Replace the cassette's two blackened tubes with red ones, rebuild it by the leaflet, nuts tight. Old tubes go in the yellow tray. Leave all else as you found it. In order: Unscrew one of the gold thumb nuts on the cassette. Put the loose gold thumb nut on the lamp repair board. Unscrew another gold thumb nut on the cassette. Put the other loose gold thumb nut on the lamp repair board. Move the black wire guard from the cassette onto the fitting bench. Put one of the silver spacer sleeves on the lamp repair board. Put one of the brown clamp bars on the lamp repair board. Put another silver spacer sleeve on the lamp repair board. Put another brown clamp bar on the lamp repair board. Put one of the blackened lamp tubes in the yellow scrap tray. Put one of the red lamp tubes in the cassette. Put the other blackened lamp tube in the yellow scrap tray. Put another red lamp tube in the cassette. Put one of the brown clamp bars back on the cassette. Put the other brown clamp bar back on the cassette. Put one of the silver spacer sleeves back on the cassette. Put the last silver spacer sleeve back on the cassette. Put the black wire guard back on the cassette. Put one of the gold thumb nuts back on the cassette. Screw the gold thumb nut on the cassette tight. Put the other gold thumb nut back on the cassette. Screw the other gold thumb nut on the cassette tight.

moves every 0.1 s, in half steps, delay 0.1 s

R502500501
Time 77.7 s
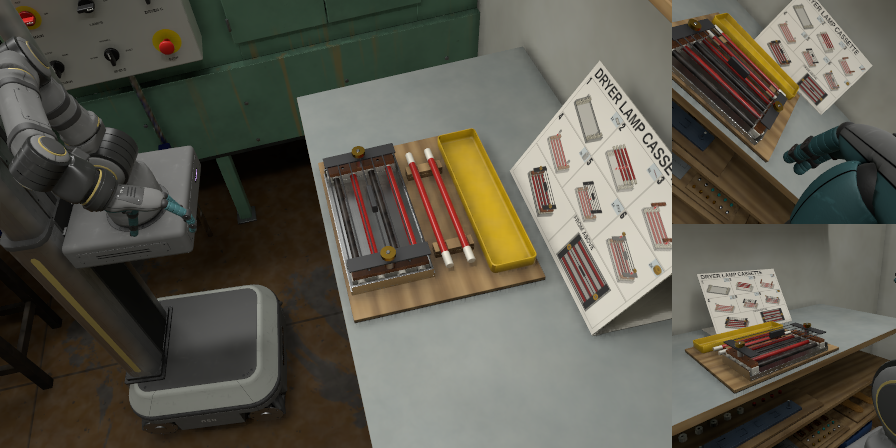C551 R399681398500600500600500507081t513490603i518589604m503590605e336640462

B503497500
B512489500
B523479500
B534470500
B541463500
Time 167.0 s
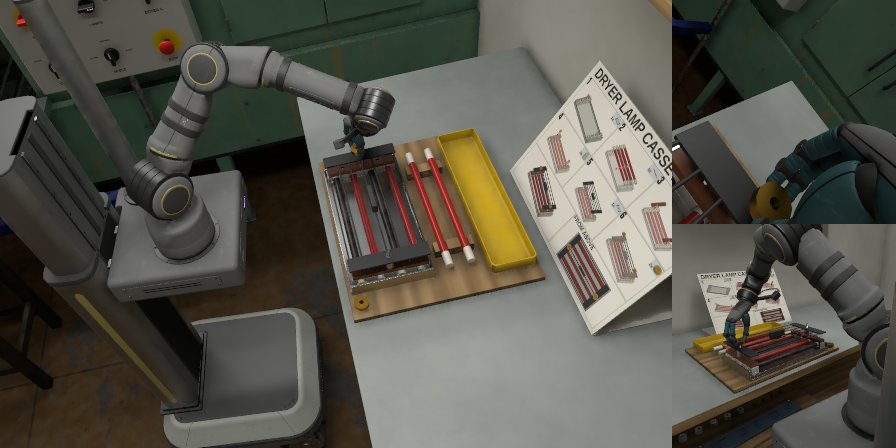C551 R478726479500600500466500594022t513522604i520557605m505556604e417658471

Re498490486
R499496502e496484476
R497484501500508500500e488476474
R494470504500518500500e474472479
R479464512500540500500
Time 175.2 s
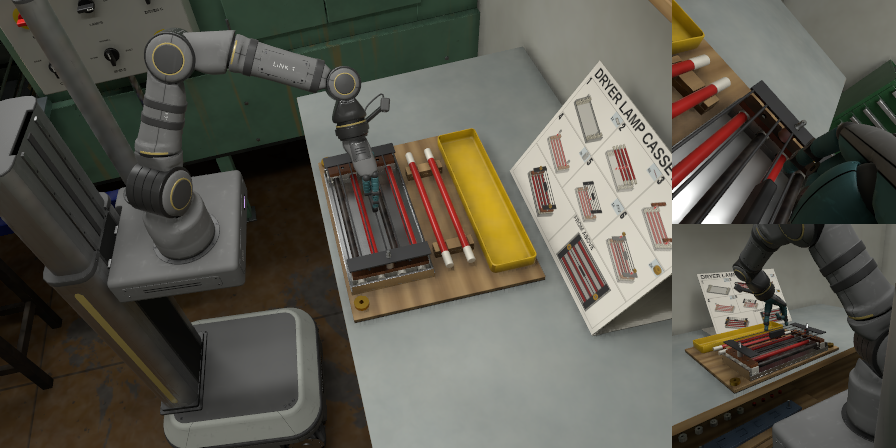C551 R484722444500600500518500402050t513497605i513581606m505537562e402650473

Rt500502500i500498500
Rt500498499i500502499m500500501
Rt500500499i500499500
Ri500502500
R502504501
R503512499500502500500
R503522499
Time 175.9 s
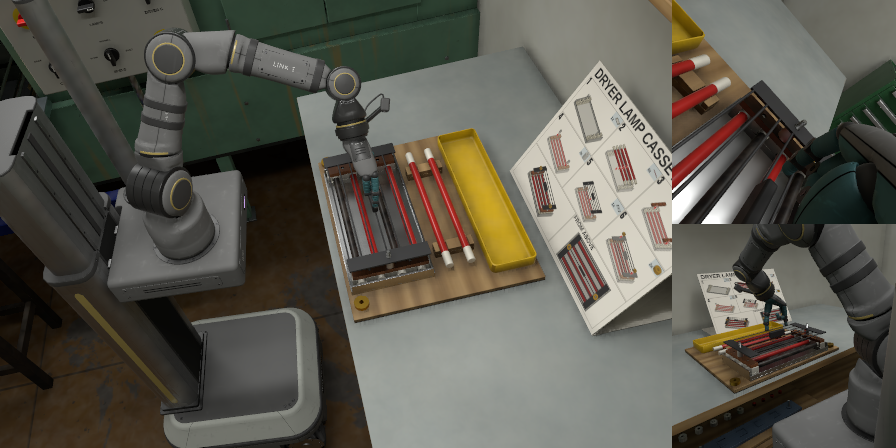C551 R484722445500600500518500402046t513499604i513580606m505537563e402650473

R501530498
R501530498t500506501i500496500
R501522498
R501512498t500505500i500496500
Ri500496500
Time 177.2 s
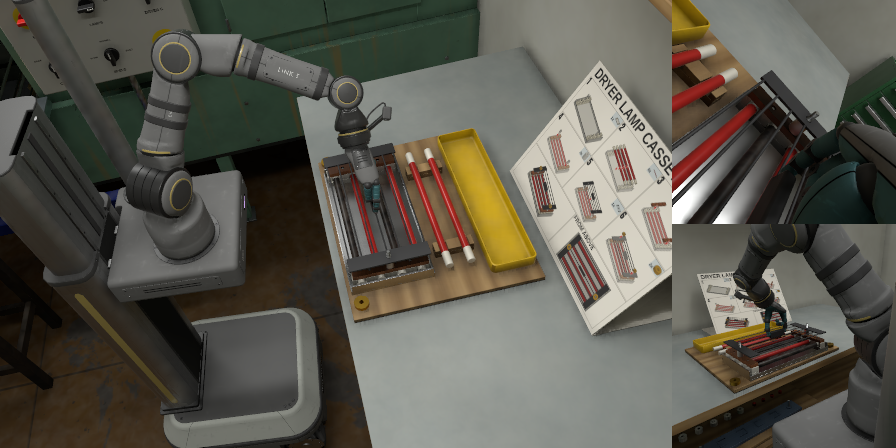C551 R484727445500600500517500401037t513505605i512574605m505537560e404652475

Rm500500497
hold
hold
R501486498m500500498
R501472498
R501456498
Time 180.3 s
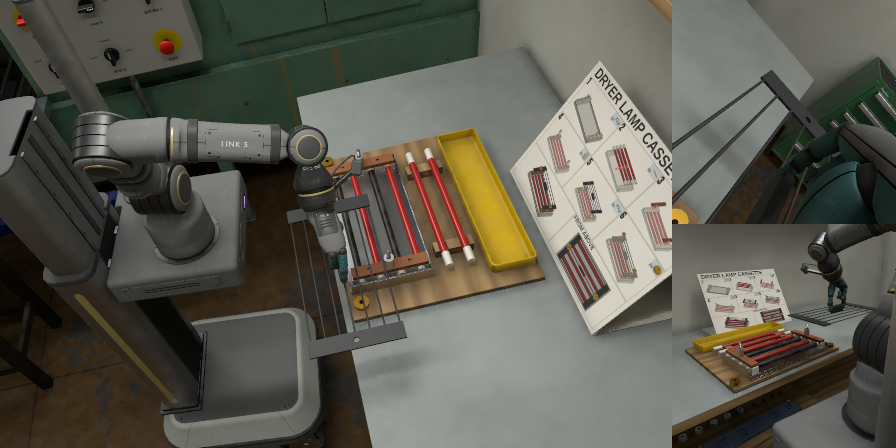C551 R471710390499600501517501401038t513505605i513573606m505538553e386646413

R593518374e584566435
R592524375e585574441
R590534379e587582451
R587546382e589588460
R581566390e587594470
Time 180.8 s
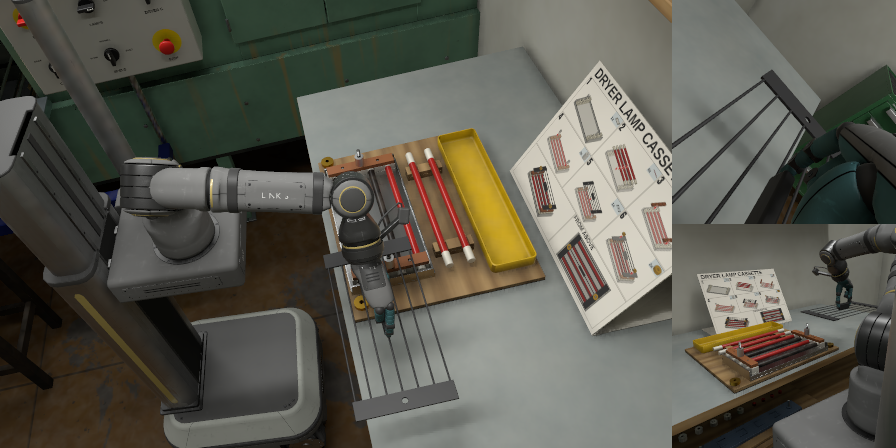C551 R488715366499600501517501401038t513505605i513573606m505538553e402659401

R573584402e583598479
R560602420
R545614442
R530608464
R517590482
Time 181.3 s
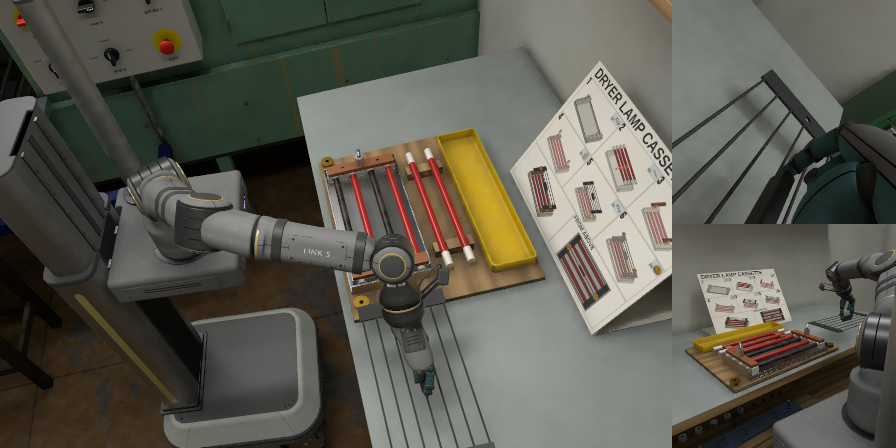C551 R501736348499600501517501401038t513505605i513573606m505538553e420681396

R511568492
R505550498
R503534499
Rt499511499
hold
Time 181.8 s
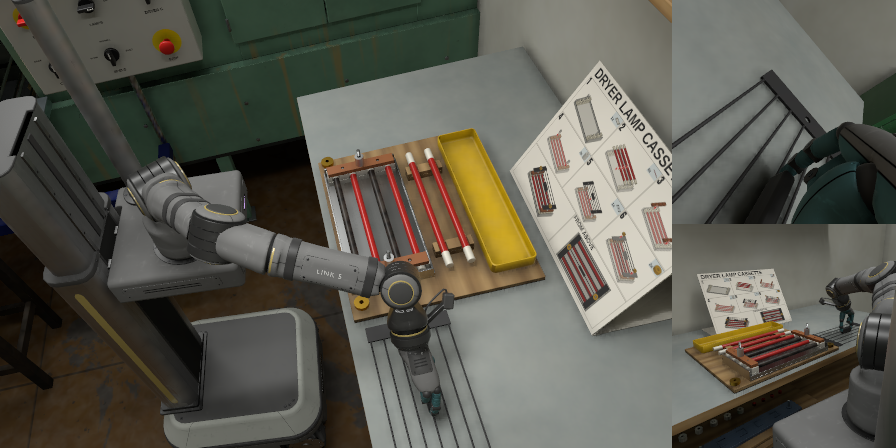C551 R502747347500600500517500401038t513505605i513573606m505538553e421685395

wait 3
R499500502t500505500i500495500
Rt500499500i500501500
R499498502
R500494500t500498500i500501500
R500482500t500498500i500502500
R502468501t500496500i500503500
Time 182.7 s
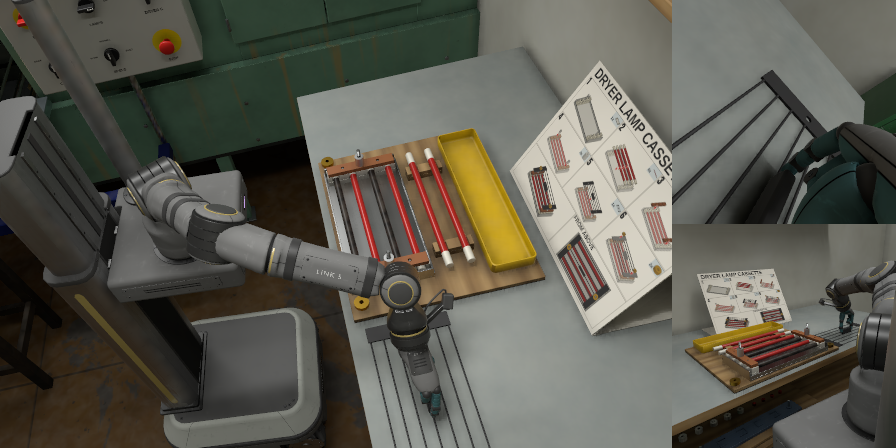C551 R502747347500600500517500401040t513504605i513576605m505538553e421685395

R502462501t500491500i500508500m500499504e495490502
R500464500t500487499i500512499m500498506e496492500
R500476500m500499506
R500486500m500500505
Rm500501504
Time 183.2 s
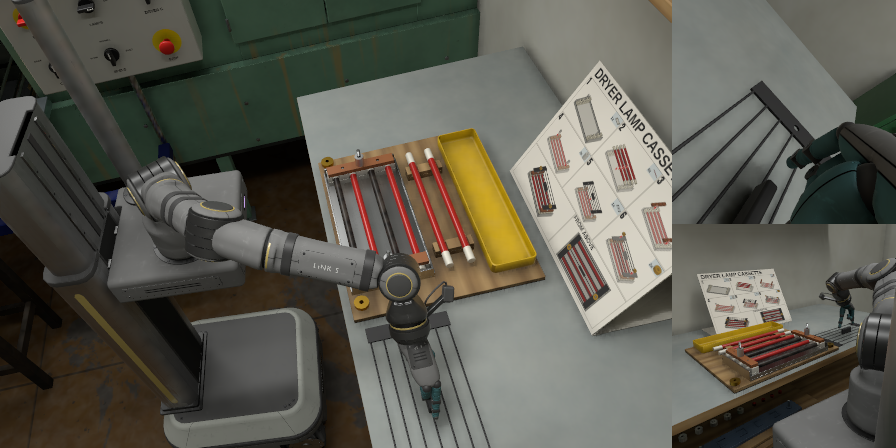C551 R502741347500600500517500401059t513490604i513587604m505536559e421683396

hold
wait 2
Rm500500501
Ri502502500m499500510
Ri505502500m499511529
Ri506502500m499531539
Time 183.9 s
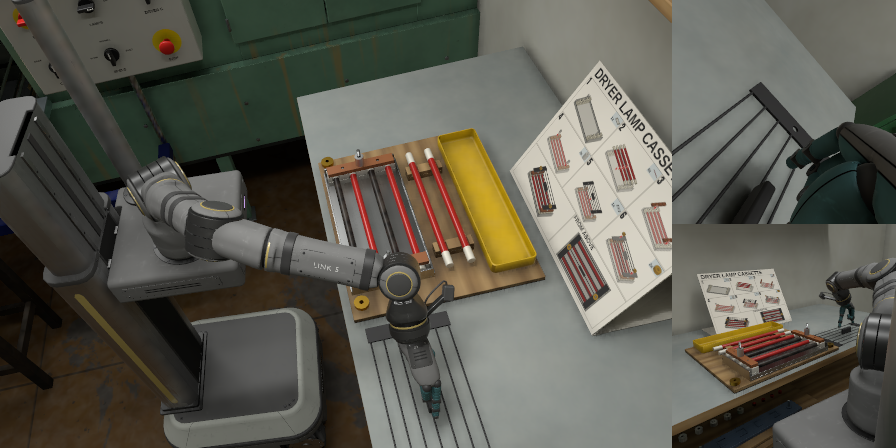C551 R502740347500600500517500401060t513490603i513588604m505536565e421683396

Ri505501500m501549530
Rm501541514
Rm501525502
hold
hold
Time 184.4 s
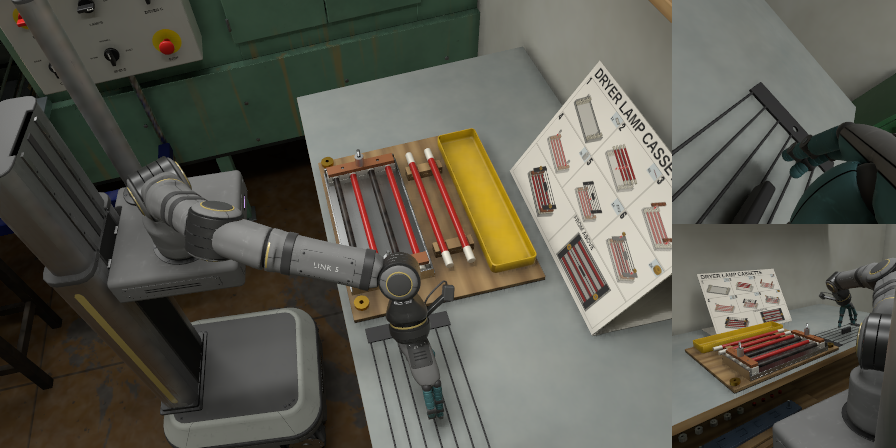C551 R502740347500600500517500401081t513489603i520589604m505587606e421683396

R499478502500486500500
R498454508500472500500t500507502i500497501m500497500
R495416524500460500500t500513501i500492501m500491499
R490392549500456500500t500515501i500489501m500488500e440432496
R485390584500454500500t500511500i500488500m500489500e430420502
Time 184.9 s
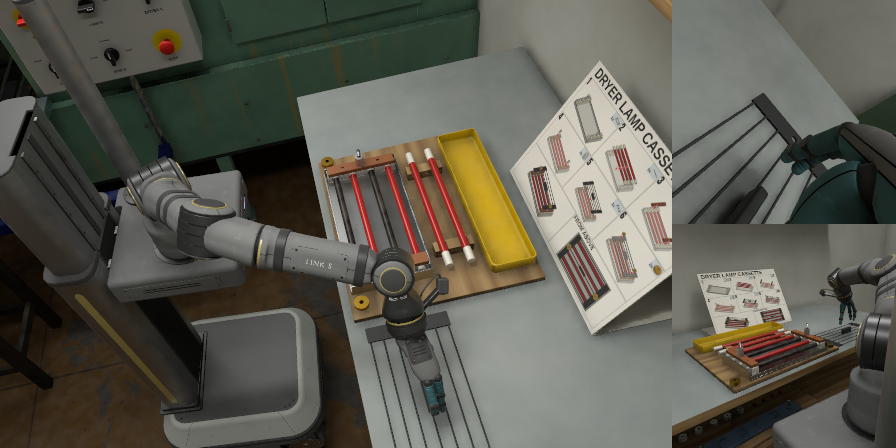C551 R502735348500600500527500404077t513496605i520585605m505586605e417679395

R478402616500454500500t500510500i500489500m500488500e424416511
R473430642500454500500t500511500i500489500m500488500e423418519
R470454658500454500500t500512500i500489500m500488500e427426523
R468478666502454501500t500509500i500489500m500489500e434438527
R468492671502454501500t500503499i500499499m500498499e444448529
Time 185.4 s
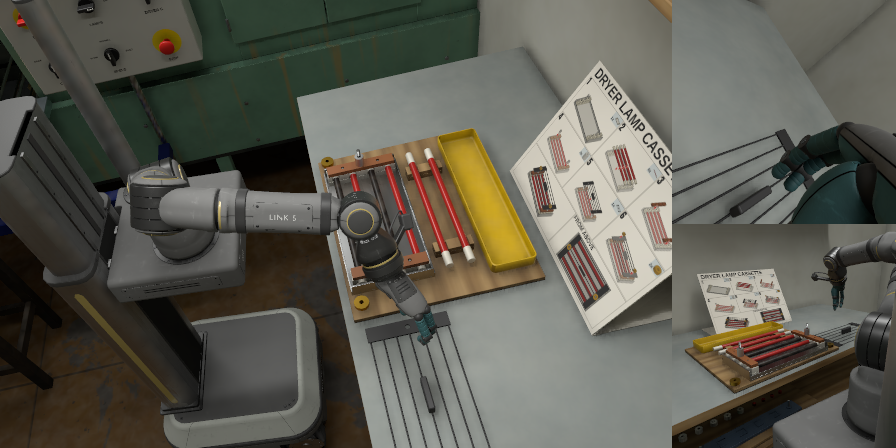C551 R498717372501600499558499419037t513516605i520565606m505565605e401661398

R468502671502454501500i500498500m500498500e454458527
R469508664501454503500t500500499i500498500e462466524
R471516641501454503500t500505500i500495500m500496500e470480512
R478524611502456501500t500502501i500497500
R487532569502468501500t500502500i500498500
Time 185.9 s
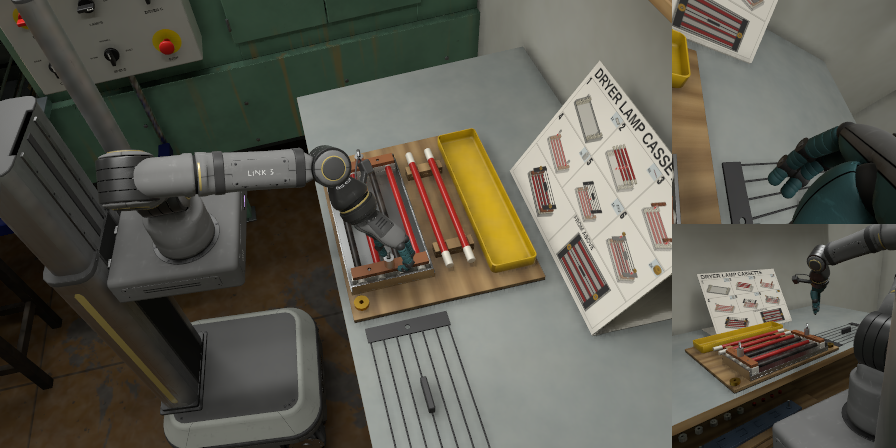C551 R492717401500600499578499438029t513519604i520560605m505561605e394655402

R494536537502480501500t499499500i501500500
R498530514i500501500
R500518504502496501500
hold
hold
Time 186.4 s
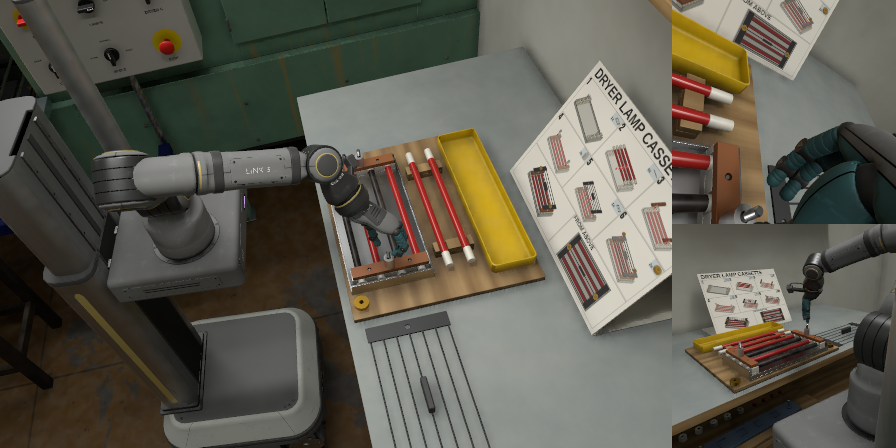C551 R490723410500600500587500450027t512519604i520560605m505559605e393655401

Ri500499500
hold
R501502498
R501510498
R501520498
R501534498
R501546498
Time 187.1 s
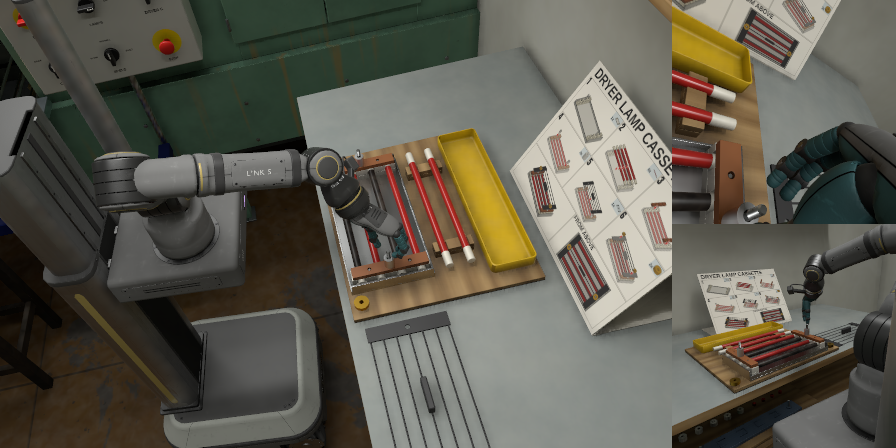C551 R490724410500600500587500450027t512519604i520559605m505559605e393656401

R502546501
R500542500t500503500i500497500m500498500
R502528501t500505500i500495500m500495500
R501516498i500495500
R500508500t500504500i500495500m500495500
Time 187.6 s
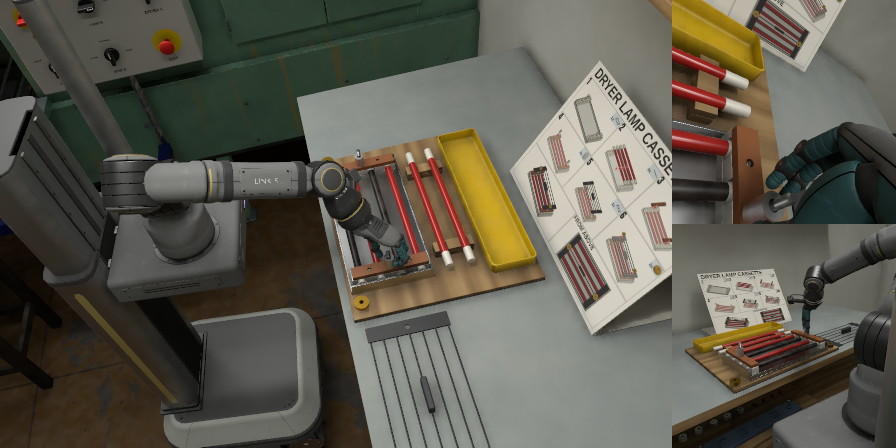C551 R490732409500600500587500450022t512522604i520556605m505557605e396657401

Rt500504500i500495500m500495500
Rt500504500i500494500m500495500
Rt500499500i500500499m500495500
Rt501504499i499497499m500499499
R502498501t501509497i499496498m500498498
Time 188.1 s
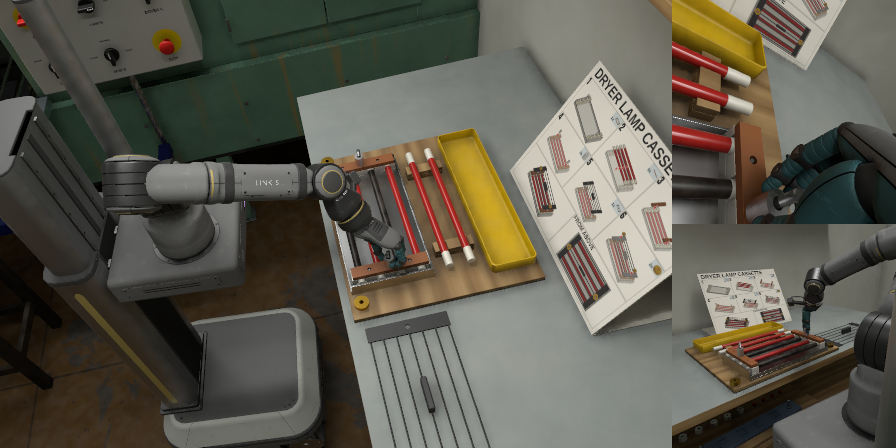C551 R490733409500600500587500450014t512524605i520552606m505551606e396657401

R500482500t501511497i499494499m500498498e495500497
R502464501t501508498i499495499e487496498
R500442500t501507498e481492502
R501432498i499495498
R502428496500502500500
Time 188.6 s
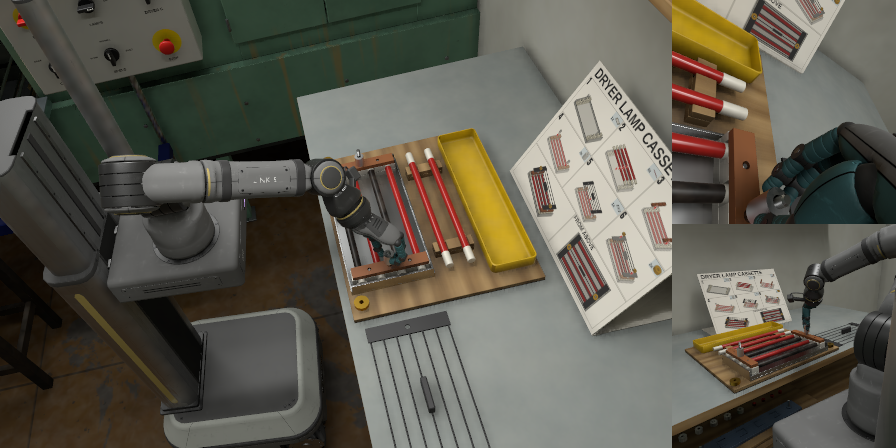C551 R490728409500600500587500450013t512526604i520552606m505551605e394656401

R501434489500504500500
R500450467500506500500
R501472443500508500500
R502508430500510500500e495516482
R502546430500512500500t501508498m500497499e506522478
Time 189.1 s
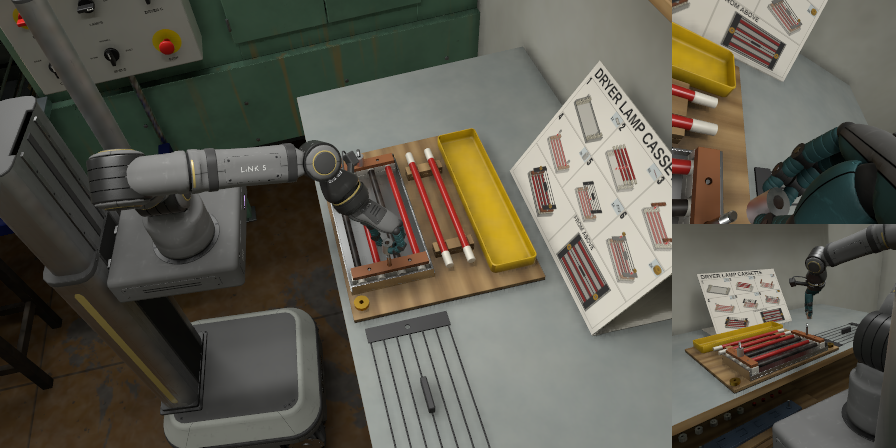C551 R490718406500600500585500448013t512526604i520552605m505551605e391655401

R502588448500512500500e519526478
R502614468500512500500e531526481
R501618485500512500500t501509498i499494499e538526485
R500606496500510500500t501510497i499494498m500496498e537524487
R498582499500508500500i499493498e531522490
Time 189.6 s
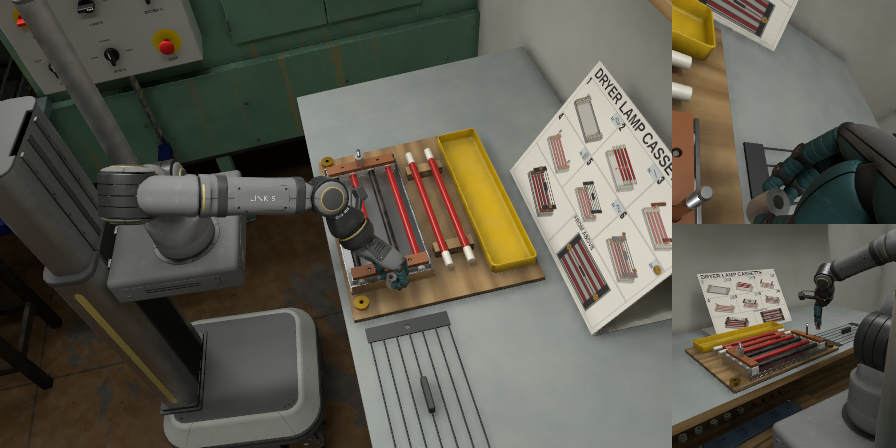C551 R491733396500600500581500441013t512526604i520552606m505551605e395659397

R497560501
R499534502m500497499
hold
hold
R500502500
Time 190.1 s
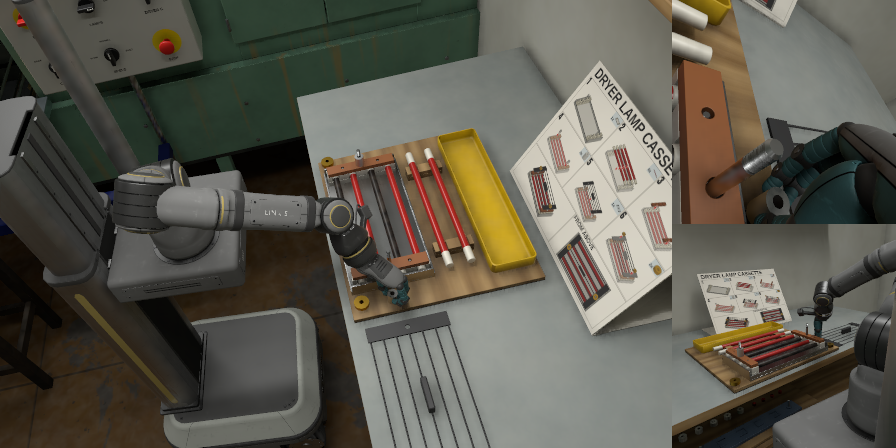C551 R490744396500600500579500438012t512526604i520551606m505551605e399663396

hold
hold
R503500499t502507498i499495498m500497499
R503498499t501503500i500498500m500499500
R503496499t500499500i500501500m500501500
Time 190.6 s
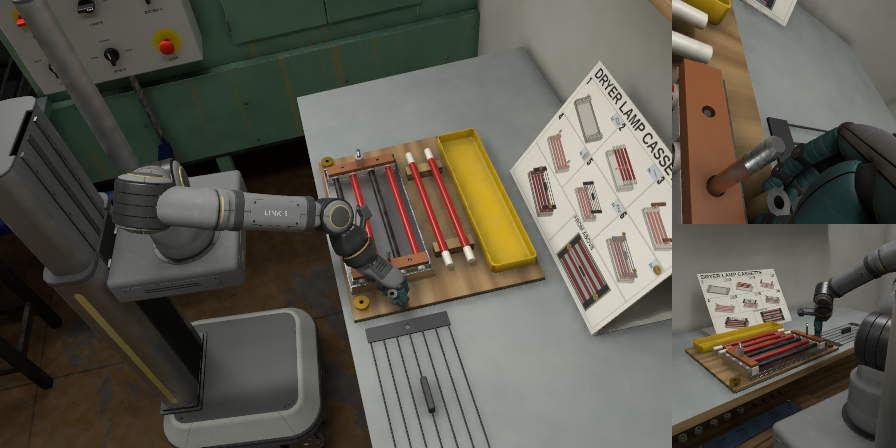C551 R490744396500600500579500438013t512526604i520551605m505551605e399663396

R500490500t500499500i500502500m500502500
R500468500500506500500t500499500i500502500m500502500
R500440500500516500500t500501500i500499500m500499500
R501400503500536500500t500498500i500502500m500502500e493462534
R502372510500556500500t500493500i500509500m500508500e502456547
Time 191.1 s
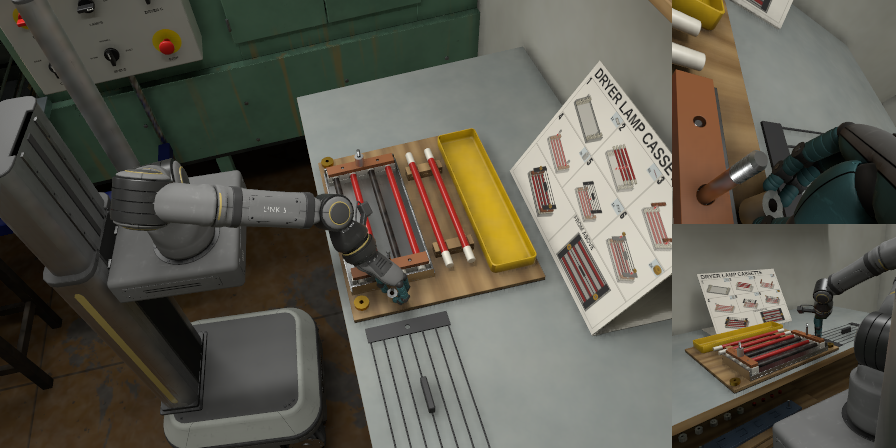C551 R490741396500600500577500436016t512524604i520553606m505553605e398661397

R502372529499570502500m500509500e519458558
R499392553499576502500e539466563
R499436572499578502500e559482559
R499478581500576500500e572498549
R501514563500560500500
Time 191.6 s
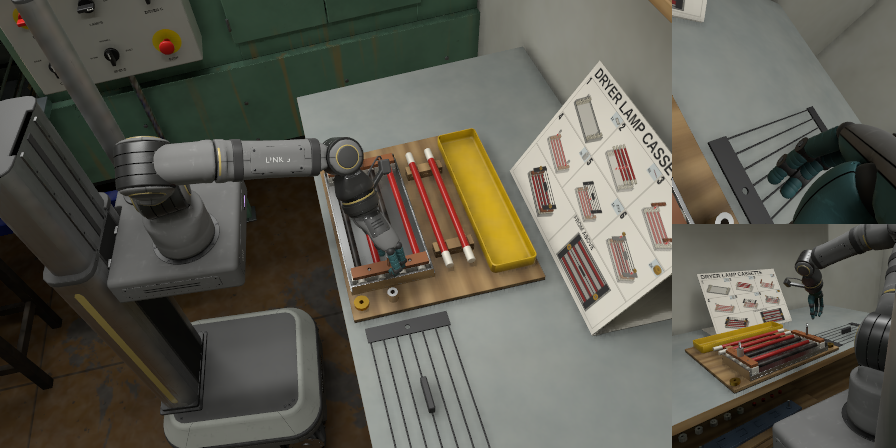C551 R490720402500600500544500410032t512517604i520562606m505561605e402654407

R500532538499540502500
R499530515
Rt501500500
R500508500500502500500
hold
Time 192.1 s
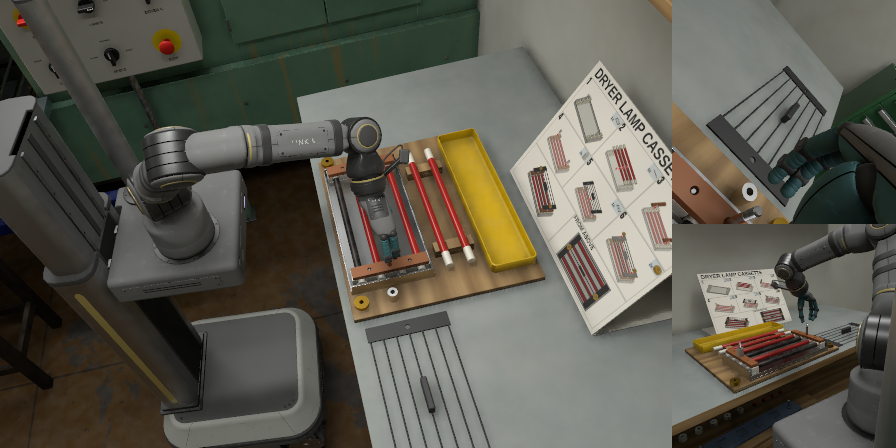C551 R490723410500600500517500401032t512517604i521562606m505561605e411656411

hold
R500500500
hold
R502508501
R503518499
R503532499
R501542498
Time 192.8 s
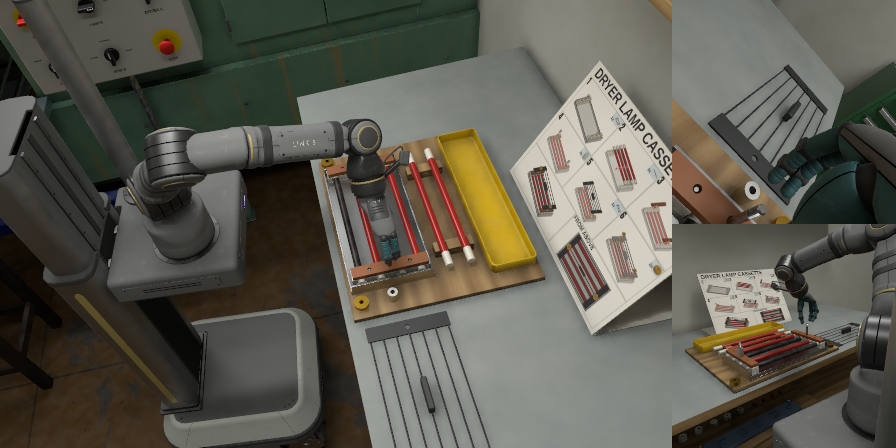C551 R490725410500600500517500402032t513517604i520562606m505561605e412656411

R500552500
R500558500e517522488
R500554500e517522488
R500544500t500503500i499495499m500498500e514520489
R500530500t500505500i499493499m500496500
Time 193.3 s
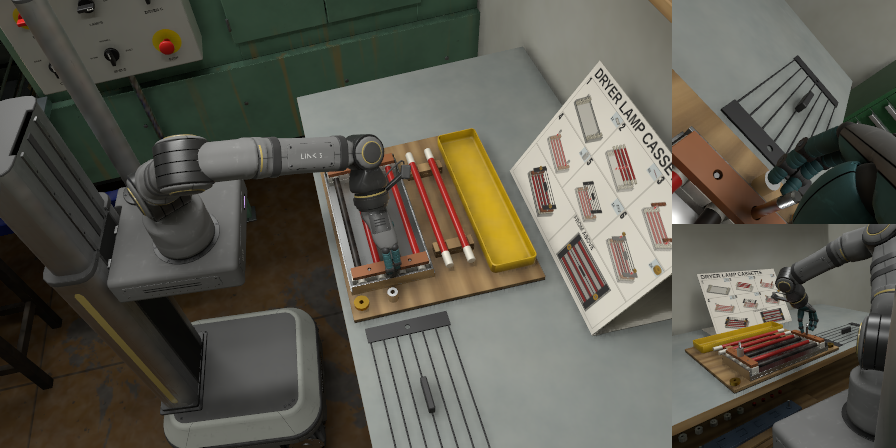C551 R490734409500600500517500401032t513517604i521562606m505561605e415659410

Ri500494500m500496500
R500508500t500504500i500496500m500496500
Rt500504500i500501500m500496500
Rt500499500i500501500m500496500
Rt500502500i500497500m500499500
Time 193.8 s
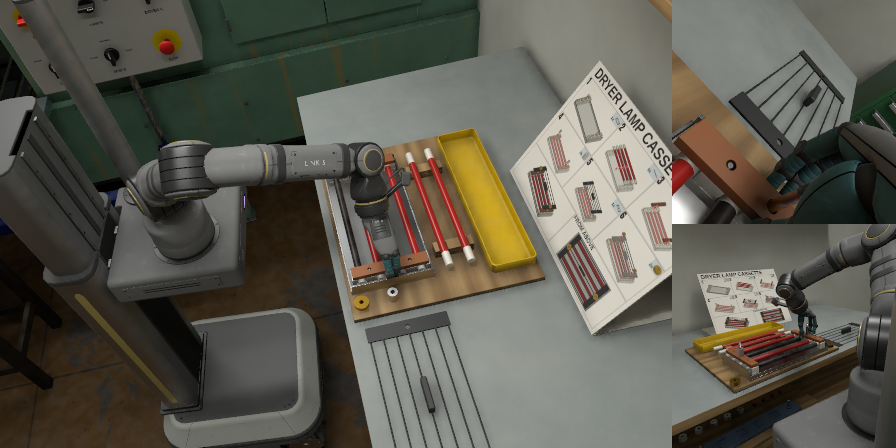C551 R490738410500600500517500402022t513522605i520557605m505556605e416661409

Rt500509498i499494499m500497499
R500498500t501515496i499492498m500495498
R500482500t501516495i499492498m499493497
R500462500t501516495i499491497m499492497
R501440498
R503426499
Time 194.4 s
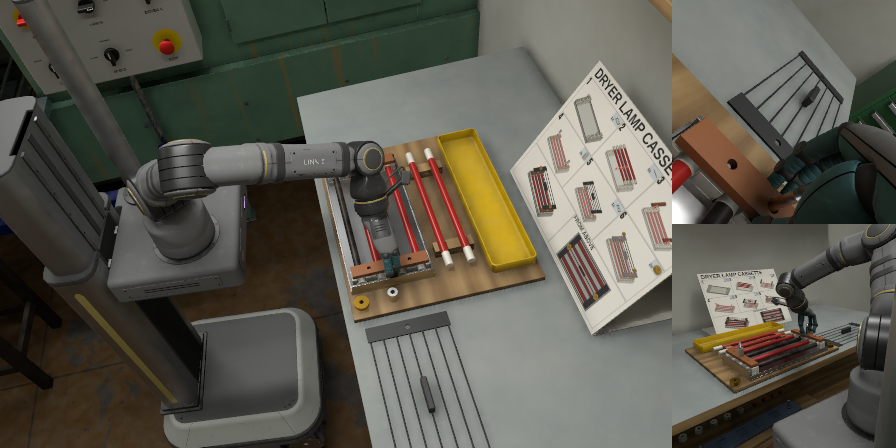C551 R490736410500600500517500401019t513524604i520555605m505555605e415660409

R501420498e477476511
R504420500e481480511
R521432492e499496506
R545446484e522514504
R581466470e556540502
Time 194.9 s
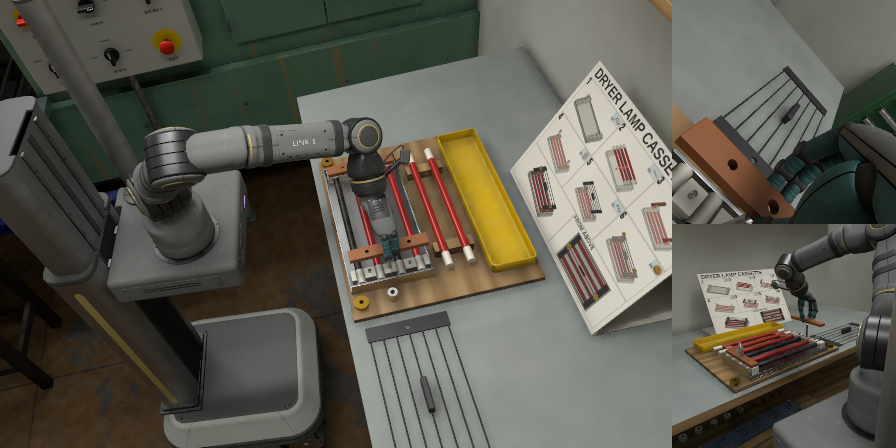C551 R491722409500600500517500402019t513523604i520555605m505555605e411656412

R610486459e585566507
R621520455
R614554456
R584594467
R554622479
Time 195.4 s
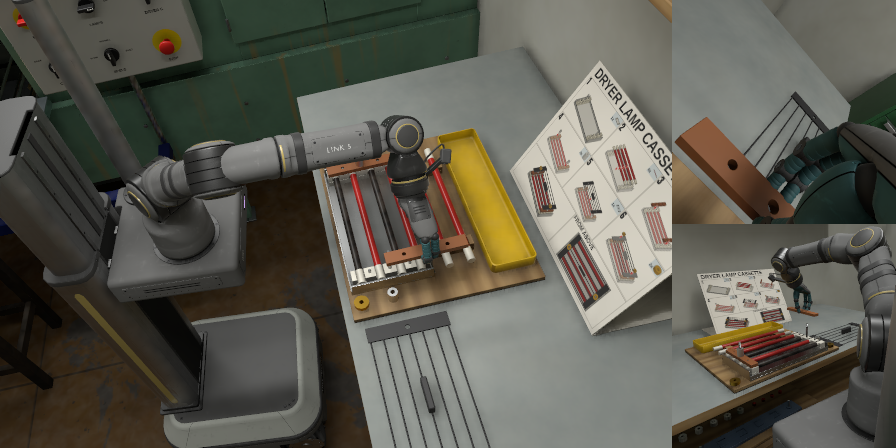C551 R510720402499600501517501401019t513523604i520555605m505555605e426667413

R527626490e534562494
R511614496
R503588499
R500564500
R500538500
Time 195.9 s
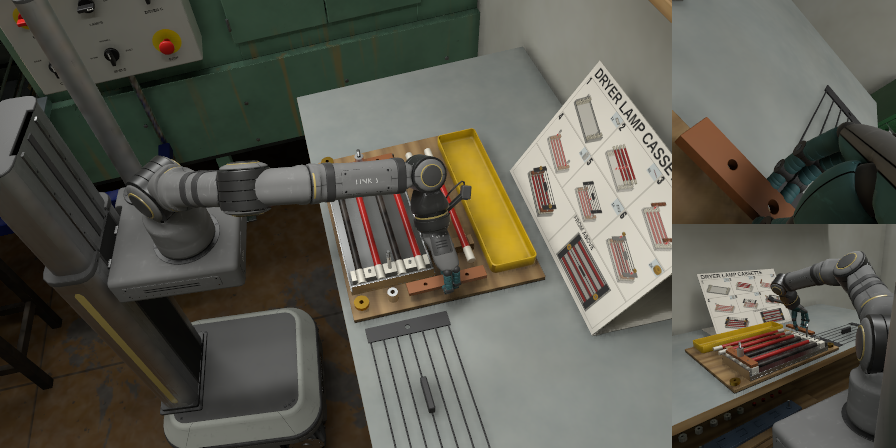C551 R517743400500600500517500401019t513523604i520555605m505555605e434680413

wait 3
R500500500t501512497i499494499m500495498
R500498500t500504499i500498499m500498499
Rt500499500i500501500m500501500
R500492500t500499500i500501500m500501500
R500470500500494500500t500498500i500502500m500502500
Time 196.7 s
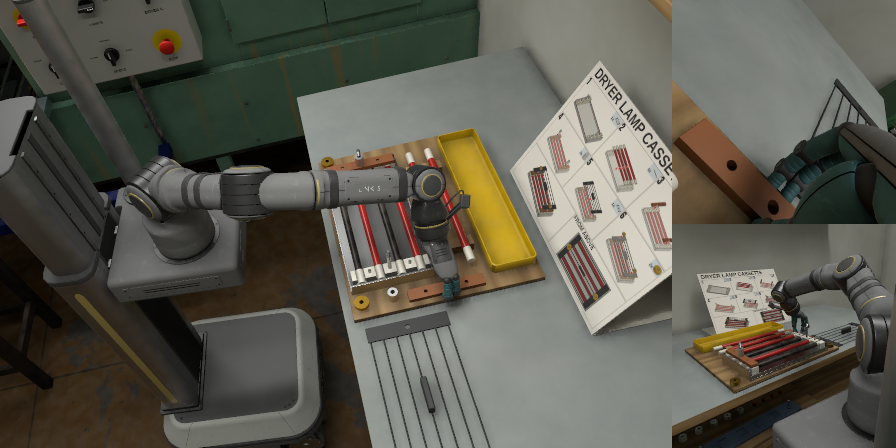C551 R517746400500600500517500401022t512522604i520556605m505556605e434681413

R500442500500484500500t500501500i500499500m500499500
R500406500500468500500t500499500i500501500m500501500
R497378505500454500500i500502500m500502500e451436481
R489366524500446500500e439428480
R475374548500442500500t500499500
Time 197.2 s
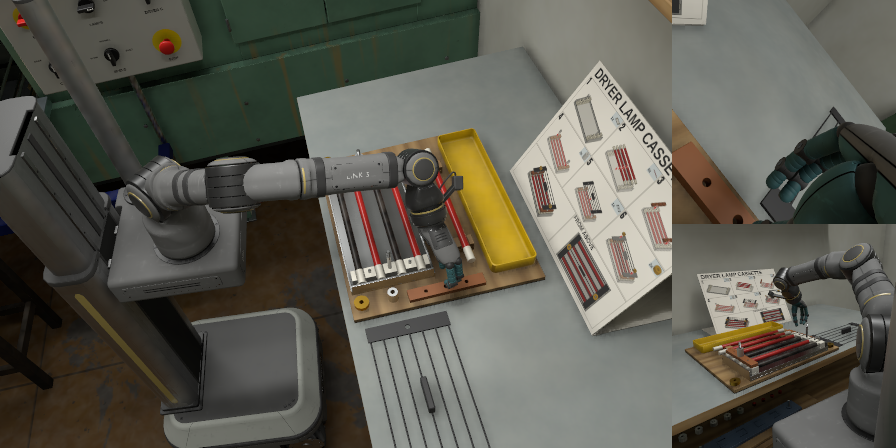C551 R517729401500600500537500407025t512520604i520558605m505558605e428672411

R459404582500440500500
R445438611500438500500
R435468633500438500500e427438501
R430488644500438500500e435450502
R428496647502438501500e443460504
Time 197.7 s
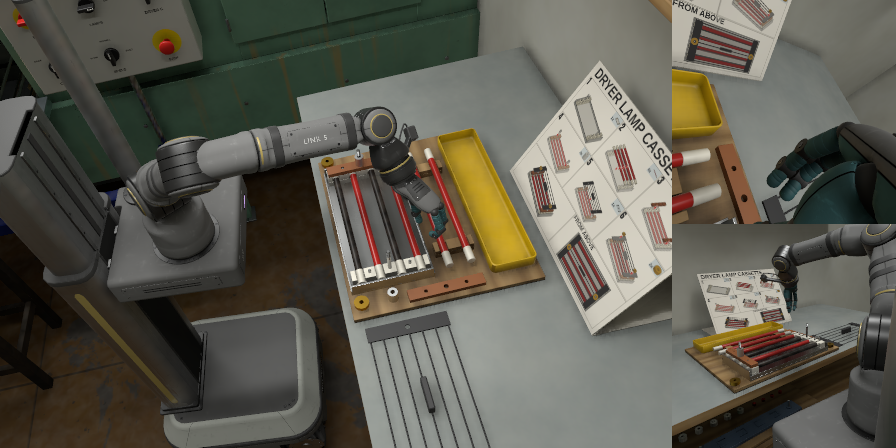C551 R508716418501600500568499427026t512520604i520559605m505559605e416660410

R428500647501438503500e451468506
R427500649501438503500e460474505
R427502649502438501500e470482503
R428500647502438501500e477488502
R428500647502438501500e488494501
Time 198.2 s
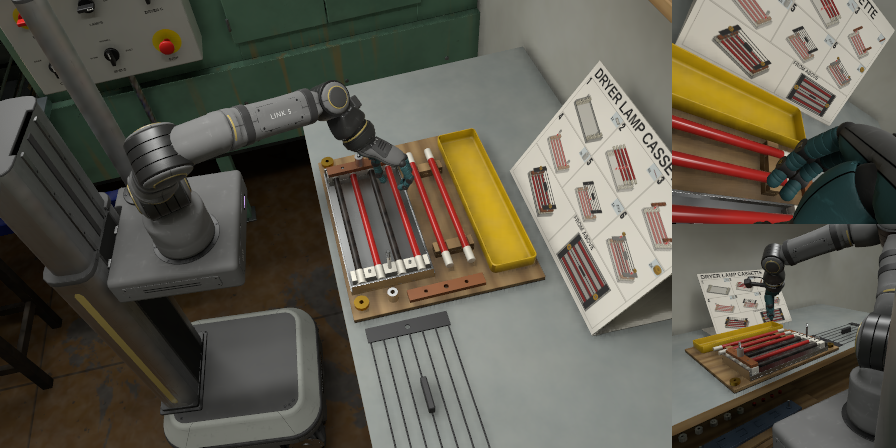C551 R493716450501600499594499465026t512520604i520559605m505559605e405652411

R429502646502438501500e499498502
R431504642502440501500e510504502
R440514622502440501500
R452524597502442501500
R471534561502454501500
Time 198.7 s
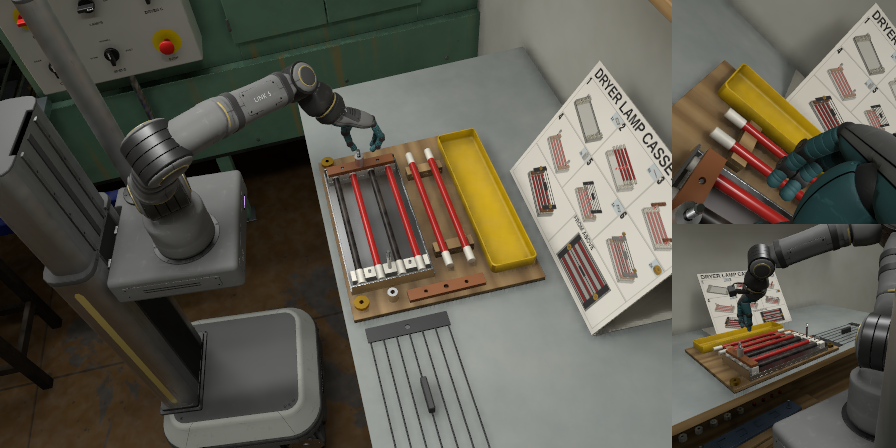C551 R481717474501600499600499501026t512520604i520559605m505559605e405652412

R485538531
R495530511
R498518504502496501500
hold
hold
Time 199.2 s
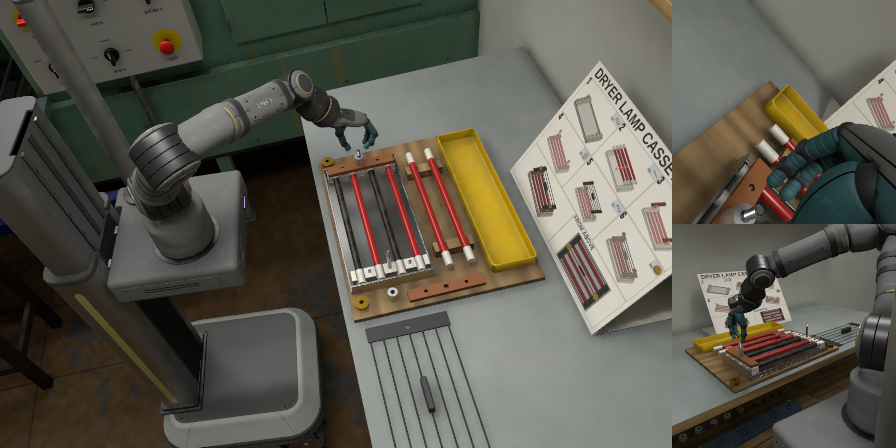C551 R478723479500600500599500517026t512520604i520559605m505559605e408654411

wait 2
R503508499
R504518497
R503534499
R503546499
R503546499
